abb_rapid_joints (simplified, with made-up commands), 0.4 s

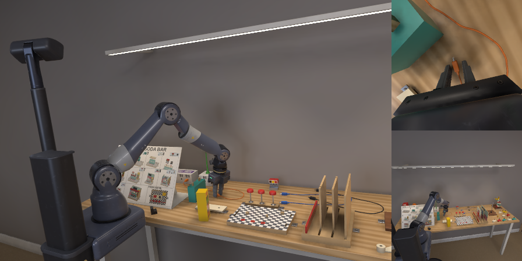R joints 36 59 68 14 57 -113, 521 -272 14, 7 21 -98, 94 -35 -1, 28. Torso joints 593. Base. Camera -823 -947 618, 86 49 -18, 48 -87 -10
MoveAbsJ [35.5,59.1,68.2,14.3,57.1,-113.4], v10, fine, tool0;
g_MoveTo 27.7;
Set_torso [592.5];
Set_base [0.0,0.0,0.0];

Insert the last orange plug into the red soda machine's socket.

MoveAbsJ [35.5,59.1,68.2,14.2,57.2,-113.4], v10, fine, tool0;
g_MoveTo 1.2;
Set_base [0.2,0.0,0.0];
